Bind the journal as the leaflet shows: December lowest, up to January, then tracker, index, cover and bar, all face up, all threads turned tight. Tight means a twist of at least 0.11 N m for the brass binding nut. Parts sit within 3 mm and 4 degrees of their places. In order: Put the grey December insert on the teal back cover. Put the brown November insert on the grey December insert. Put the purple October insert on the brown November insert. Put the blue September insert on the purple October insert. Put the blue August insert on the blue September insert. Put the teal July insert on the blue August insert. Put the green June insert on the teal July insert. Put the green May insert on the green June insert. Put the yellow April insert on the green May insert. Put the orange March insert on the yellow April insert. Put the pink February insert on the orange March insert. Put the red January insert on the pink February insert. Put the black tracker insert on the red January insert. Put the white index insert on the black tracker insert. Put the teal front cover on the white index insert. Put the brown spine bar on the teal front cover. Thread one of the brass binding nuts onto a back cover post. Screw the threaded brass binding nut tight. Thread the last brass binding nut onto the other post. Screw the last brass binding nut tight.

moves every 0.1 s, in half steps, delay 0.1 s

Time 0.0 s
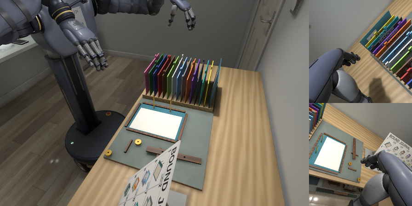C541 R442570390500600500582500443096t515488623i521606624m504606625r487607622l472604602e366543348 L528571481500600500417500556096t515512623i521394624m504394625r488393622l472396602e494567561

hold
B505500498
B518500492
B534500484
B545499478
R510506490 B550499476
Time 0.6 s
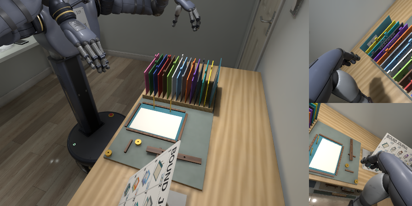C541 R445569385501600499581499442096t515488623i521606624m504606625r487607622l472604602e369543344 L533570475501600499419501558096t515512623i521394624m504394625r488393622l472396602e502567554

B546499479
B535499485
B519500492
B506500503
B499500518
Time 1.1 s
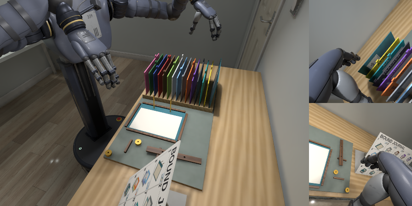C541 R457571366500600500577501436096t515488623i521606624m504606625r487607622l472604602e376543333 L551572450500600500423499564096t515512623i521394624m504394625r488393622l472396602e523567533

B498500535
R504500502 L502500503 B500500550
R507502502 L505502504 B501500560
B500500567
B500500569
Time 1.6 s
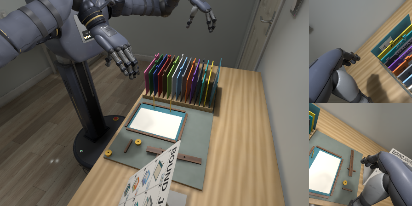C541 R472570378500600500586500450096t515488623i521606624m504606625r487607622l472604602e396543331 L551571476500600500413500550096t515512623i521394624m504394625r488393622l472396602e513567550

B500500566
B500500558
B500500546
B500500531
L499500496 B500500514
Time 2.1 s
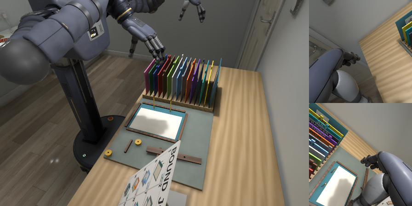C541 R490570396500600500595500469096t515488623i521606624m504606625r487607622l472604602e427543334 L546571508500600500405500531096t515512623i521394624m504394625r488393622l472396602e491567574

R496500495
hold
hold
hold
L500500500
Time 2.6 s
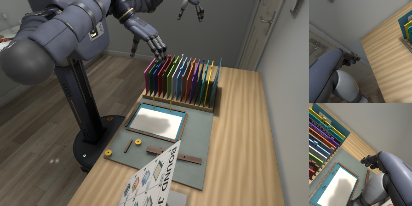C541 R490570397500600500596500471096t515488623i521606624m504606625r487607622l472604602e430543335 L545571510500600500404500529096t515512623i521394624m504394625r488393622l472396602e489567576

hold
hold
hold
R500508500e500508500 L500508500e500508500
R500522500e500524500 L500524500e500524500
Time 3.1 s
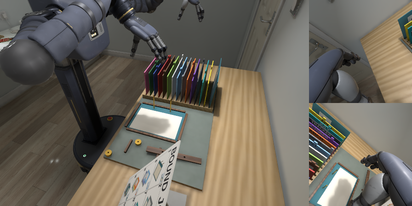C541 R490570397500600500596500471096t515488623i521606624m504606625r487607622l472604602e430543334 L545571509500600500404500529096t515512623i521394624m504394625r488393622l472396602e489567576

R500538500e500538500 L500538500e500538500
R500544500e500542500 L500544500e500542500
R500540500e500542500 L500540500e502542499
R500526500e500530500 L500526500e502530499
R500510500
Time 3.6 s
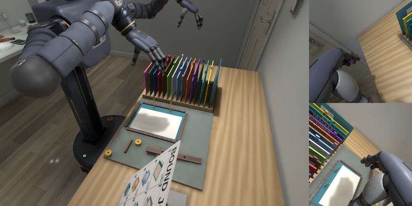C541 R490580397500600500596500471096t515488623i521606624m504606625r487607622l472604602e430552334 L545581510500600500404500529096t515512623i521394624m504394625r488393622l472396602e489576576

hold
hold
L498502501
hold
hold
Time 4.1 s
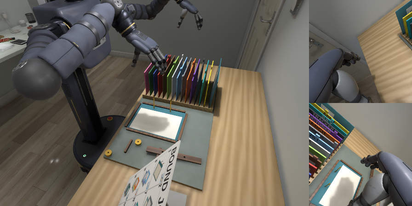C541 R490581397500600500596500471096t515488623i521606624m504606625r487607622l472604602e430554334 L545582510500600500404500529096t515512623i521394624m504394625r488393622l472396602e489578576

Rr500497501 L500500500
Ri501500500m501500500r500476499l501488505
Ri502500500m502500500r501442481l504457504
Ri502500500r502440455l507437480
Rr503463450l506451456
Rr501489468l502478458
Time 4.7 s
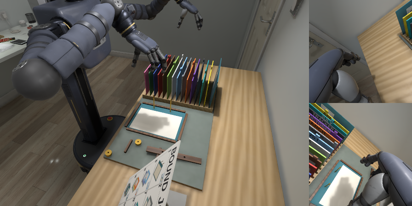C541 R490581397500600500596500471096t515488623i523605624m506606625r488550602l476560605e430554334 L545582510500600500404500529096t515512623i521394624m504394625r488393622l472396602e489578576

Rr501499489l500498477
Rl500500494
R501500502t500505501i500491501m500494500r500501495l501501496
R504500505t500512501i500485501m500488500
R510502510t500512501i501486500m500488500
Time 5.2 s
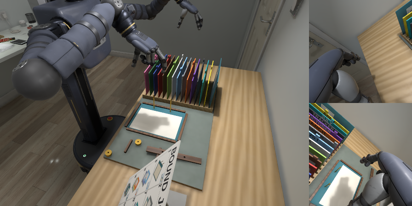C541 R491581397500600500596500471096t515489623i523603625m506605625r490540569l478538562e430554335 L545582510500600500404500529096t515512623i521394624m504394625r488393622l472396602e489578576

R521504517t500513500i501489500m500488500
R528504524500502500500t500512500i500488500m500488500
R535504529t500513500i500487500m500488500
R537504532t500513500i500488500m501488500
R538504534t500511500i500488500m501488500
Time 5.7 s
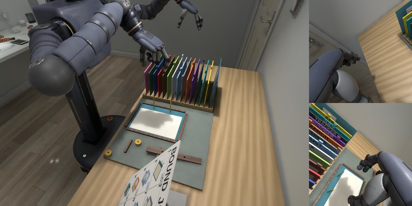C541 R496582402500600500595500470058t515509624i524580625m506585625r490540566l479539560e439554338 L545582510500600500404500529096t515512623i521394624m504394625r488393622l472396602e489578576

R540504533500502500500t500510500i500488500m500488500
R540506533t500509500i500488500m500488500
R541506534t500509500i500489500m500488500
R539504535t500510500i500494500m500488500
R538504534500502497500t500511500i500496500m500494500
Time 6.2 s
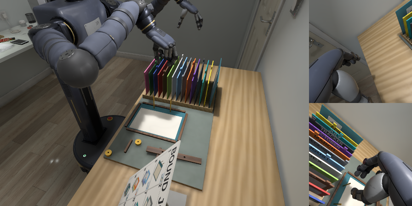C541 R507583411499600500595501469024t515525624i524562626m507566626r490540566l479539560e451554347 L545582510500600500404500529096t515512623i521394624m504394625r488393622l472396602e489578576

R538504534t500501499i500498499m500499499e534492535
R538506534t501510497i499493498m500494497r500500498l500500499
R540504533500502500500t500501500i500499500m500499500r501500500l501500500
R540504533t501512497i499496498m499495498r500500499l500500499
R538506534t502520492i498492496m499492496r500500497l500500498
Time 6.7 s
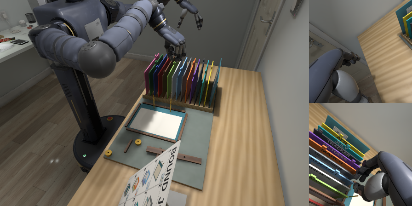C541 R518585420500600500595500468004t516537623i523555624m507556624r490540565l479539559e460553356 L545582510500600500404500529096t515512623i521394624m504394625r488393622l472396602e489578575

R538506534t503525489i498488495m499488494l500500497
R540504533t502515493i499493497m500493497r500500497
R537504532500502500500t499489504i501505502m501507504r500500499l501500500
R537506532r500501503l500500503
R535510529i500505502m500506503
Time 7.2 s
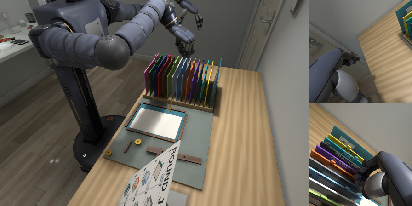C541 R529586429499600500594501467000t516545621i524554624m506552622r490540562l479539556e468553367 L545582510500600500404500529096t515512623i521394624m504394625r488393622l472396602e489578575

R526516521t500496502i500502501r500500502l500500502
R516522515500500497500r500500502
R508526507
R501530502e501508502
R500530500
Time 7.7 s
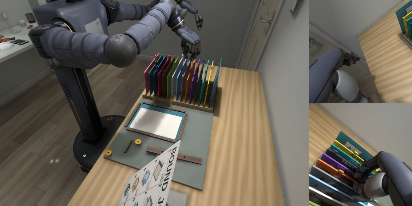C541 R535591434500600500594500466008t515535625i524558626m506558625r490541566l479539559e472555373 L545582510500600500404500529096t515512623i521394624m504394625r488393622l472396602e489578575

R500524500
R500518500
R500510500
hold
hold
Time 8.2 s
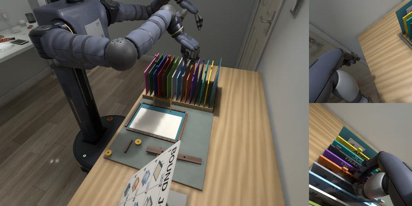C541 R535597434500600500594500466008t515535625i524558626m506558625r490541566l479539559e472558372 L545582510500600500404500529096t515512623i521394624m504394625r488393622l472396602e489578575

R496508501
R494516502
R496520501501502502500
R497518500
R499516498500500500500
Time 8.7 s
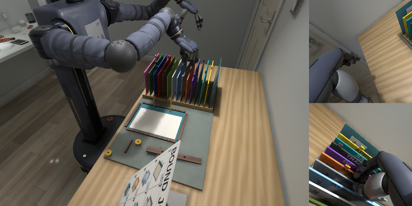C541 R534599435500600500594500466008t515535625i524558626m506558625r490541566l479539559e472559372 L545582510500600500404500529096t515512623i521394624m504394625r488393622l472396602e489578575

R502512499
R508508497
R512506496
R510504497
R504502499
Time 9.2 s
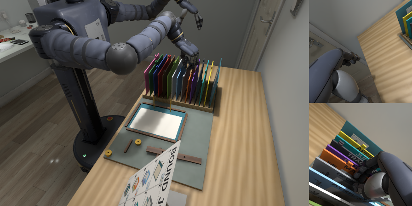C541 R536602434500600500594500466008t515535625i524558626m506558625r490541566l479539559e472561372 L545582510500600500404500529096t515512623i521394624m504394625r488393622l472396602e489578575

R494500502
R485500504
R487504502
R494508502
R500510500
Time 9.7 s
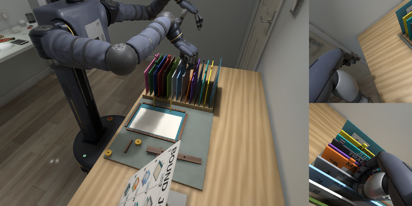C541 R535603434500600500594500466008t515535625i524558626m506558625r490541566l479539559e472561372 L545582510500600500404500529096t515512623i521394624m504394625r488393622l472396602e489578575

R500508500
R500506500
hold
hold
hold
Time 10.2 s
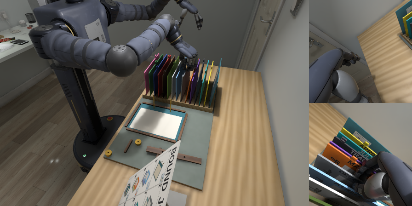C541 R534605435500600500594500466007t515535625i524558626m506557625r490541566l479539559e472563372 L545582510500600500404500529096t515512623i521394624m504394625r488393622l472396602e489578575

Rt500507500i500494500m500495500
hold
Rt500507499i500493499m500495500
Rt501509497i499496498m500497498r500500499
Rt502523490i497490495m499491494r500500497l500500498
Rt504535482i496484493m499486491
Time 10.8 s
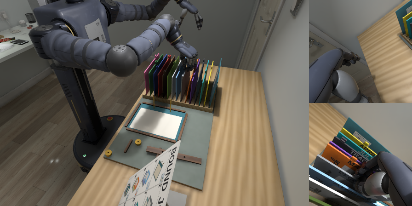C541 R534605435500600500594500466000t515539625i524554626m506554626r490541566l479539559e472563372 L545582510500600500404500529096t515512623i521394624m504394625r488393622l472396602e489578575

Rt505537480i495482492m499483490r500500497l501500497
Rr500500497
Rl501501497
Rm499485491r500500497
Rl500500498
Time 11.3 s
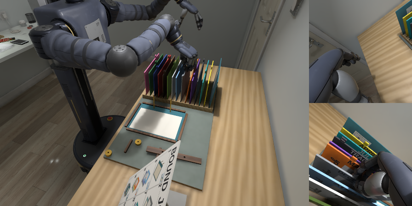C541 R534605434500600500594500466000t517540625i529552625m505553625r491541561l479540555e472563372 L545582510500600500404500529096t515512623i521394624m504394625r488393622l472396602e489578575

Rl502498503
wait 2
Rl501498503
Rr499500499
Ri491484492l502498503
hold
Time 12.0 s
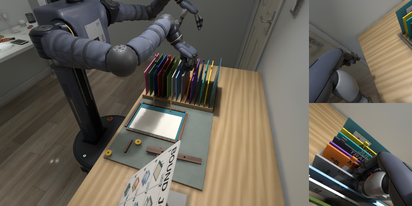C541 R534605435500600500594500466000t517540625i529553625m508553624r490540560l481535560e472563372 L545582510500600500404500529096t515512623i521394624m504394625r488393622l472396602e489578575

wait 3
R499490498
R499480498
R500462500
R500444500e501464504
R498422501
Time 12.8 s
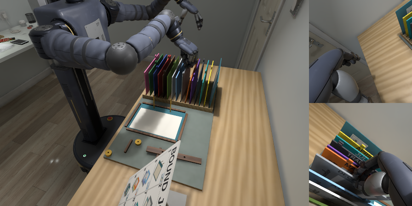C541 R534599434500600500594500466000t517540625i528552625m508553625r490540560l481535560e472561372 L545582510500600500404500529096t515512623i521394624m504394625r488393622l472396602e489578575

R498404501
R500394500
R500390500
R499390498e495434516
R498396497e486418515
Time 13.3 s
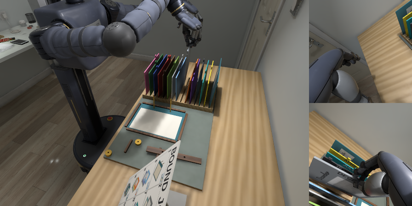C541 R534573434500600500594500466000t517540625i528552625m508554625r490540560l481535560e472547374 L545582510500600500404500529096t515512623i521394624m504394625r488393622l472396602e490579575

R492414489501506504500e479422509
R486436475504512509500e476436501
R480466460508518514500e478462487
R473492448509524518500e476476475
R470510440510528520500e472480466
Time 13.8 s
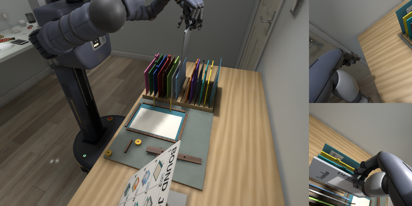C541 R530556429492600504590509457000t517540625i528552625m508554625r490540560l481535560e467530375 L545582510500600500404500529096t515512623i521394624m504394625r488393622l472396602e489579575

R467512437512528519500e467478463
R464514437513528520500e465486461
R466516438515530519500e465490461
R467518440515528519500e469500459
R467520440515528516500e469510456
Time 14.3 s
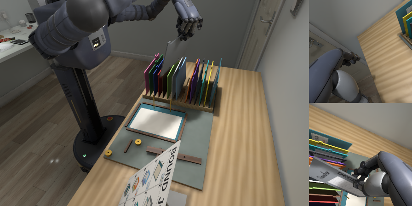C541 R521560412478595521571530437000t517540625i528552625m508554625r490540560l481535560e458526365 L545582510500600500404500529096t515512623i521394624m504394625r488393622l472396602e489579575

R466520438515528516500e462506456
R464518437518528517500e458506454
R464516437519528515500e455514451
R464518437521528514500
R464518437520528513500
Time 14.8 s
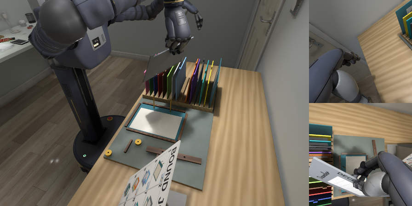C541 R512564398473588540550548428000t517540625i528552625m508554625r490540560l481535560e447528352 L545582510500600500404500529096t515512623i521394624m504394625r488393622l472396602e489578575

R463518438518528511500
R463524438520528510500
R463530438522528509500
R463542438522528509500
R462550436523528507500e435538461
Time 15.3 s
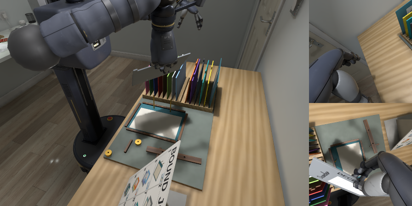C541 R502571381480574565523568430000t517540625i528552625m508554625r490540560l481535560e434538340 L545582510500600500404500529096t515512623i521394624m504394625r488393622l472396602e489578575

R461552439523528507500
R461548442522528503500
R463546445522528503500
R467542450524528502500
R476540465523528500500
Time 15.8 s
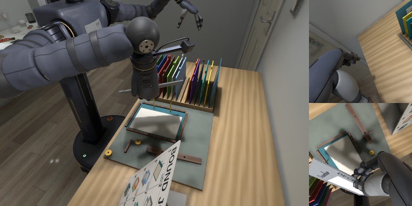C541 R492584366497557582502582443000t516540625i528552625m508554625r490540560l481535560e415549331 L545582510500600500404500529096t515512623i521394624m504394625r488393622l472396602e489578575

R485540481522528499500
R492542493522528499500
R494546499523528497500
R494548499524526495500
R494550499525524493500
